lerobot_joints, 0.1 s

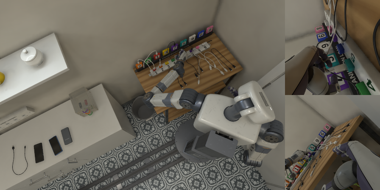R joints -25 12 -10 104 112 -45 -20, 346 -30 842, -3 100 2, 100 3 1, 96, tips 15 -12 123, 21 106 124, 4 106 125, -13 107 122, -28 104 102. L joints -15 47 -1 117 -6 -39 -17, 520 446 893, 55 70 -45, -79 62 0, 11, tips 17 -28 106, 17 -66 108, 6 -43 74, -10 -40 66, -22 -40 59. Torso joints 722. Base. Camera -270 212 2256, 23 25 -94, 42 -90 -13
{"right_j1.pos": -24.8, "right_j2.pos": 12.0, "right_j3.pos": -9.8, "right_j4.pos": 103.8, "right_j5.pos": 112.3, "right_j6.pos": -44.6, "right_j7.pos": -20.0, "right_grip.pos": 100, "right_thumb_x.pos": 15.0, "right_thumb_y.pos": -12.0, "right_thumb_z.pos": 123.1, "right_index_x.pos": 21.1, "right_index_y.pos": 105.7, "right_index_z.pos": 124.2, "right_middle_x.pos": 4.0, "right_middle_y.pos": 106.3, "right_middle_z.pos": 125.3, "right_ring_x.pos": -12.5, "right_ring_y.pos": 106.7, "right_ring_z.pos": 121.6, "right_little_x.pos": -28.1, "right_little_y.pos": 104.4, "right_little_z.pos": 102.2, "left_j1.pos": -15.1, "left_j2.pos": 47.4, "left_j3.pos": -1.1, "left_j4.pos": 116.6, "left_j5.pos": -5.9, "left_j6.pos": -39.2, "left_j7.pos": -16.8, "left_grip.pos": 12, "left_thumb_x.pos": 17.4, "left_thumb_y.pos": -28.3, "left_thumb_z.pos": 106.4, "left_index_x.pos": 17.3, "left_index_y.pos": -66.1, "left_index_z.pos": 107.7, "left_middle_x.pos": 6.4, "left_middle_y.pos": -43.4, "left_middle_z.pos": 73.9, "left_ring_x.pos": -9.8, "left_ring_y.pos": -39.9, "left_ring_z.pos": 65.8, "left_little_x.pos": -21.7, "left_little_y.pos": -39.5, "left_little_z.pos": 59.3, "t1.pos": 722.0, "forward.pos": 0.0, "left.pos": 0.0, "turn_left.pos": 0.0}

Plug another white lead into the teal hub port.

{"right_j1.pos": -24.8, "right_j2.pos": 11.9, "right_j3.pos": -9.8, "right_j4.pos": 103.8, "right_j5.pos": 112.3, "right_j6.pos": -44.5, "right_j7.pos": -20.0, "right_grip.pos": 100, "right_thumb_x.pos": 14.9, "right_thumb_y.pos": -12.0, "right_thumb_z.pos": 123.1, "right_index_x.pos": 21.1, "right_index_y.pos": 105.6, "right_index_z.pos": 124.3, "right_middle_x.pos": 3.9, "right_middle_y.pos": 106.3, "right_middle_z.pos": 125.3, "right_ring_x.pos": -12.6, "right_ring_y.pos": 106.7, "right_ring_z.pos": 121.6, "right_little_x.pos": -28.1, "right_little_y.pos": 104.4, "right_little_z.pos": 102.2, "left_j1.pos": -15.1, "left_j2.pos": 47.3, "left_j3.pos": -1.1, "left_j4.pos": 116.6, "left_j5.pos": -6.1, "left_j6.pos": -39.2, "left_j7.pos": -16.7, "left_grip.pos": 11, "left_thumb_x.pos": 17.4, "left_thumb_y.pos": -30.7, "left_thumb_z.pos": 106.4, "left_index_x.pos": 17.8, "left_index_y.pos": -63.5, "left_index_z.pos": 107.7, "left_middle_x.pos": 6.4, "left_middle_y.pos": -43.2, "left_middle_z.pos": 73.8, "left_ring_x.pos": -9.8, "left_ring_y.pos": -39.9, "left_ring_z.pos": 65.8, "left_little_x.pos": -21.5, "left_little_y.pos": -39.6, "left_little_z.pos": 59.4, "t1.pos": 722.0, "forward.pos": 0.0, "left.pos": 0.0, "turn_left.pos": 0.0}
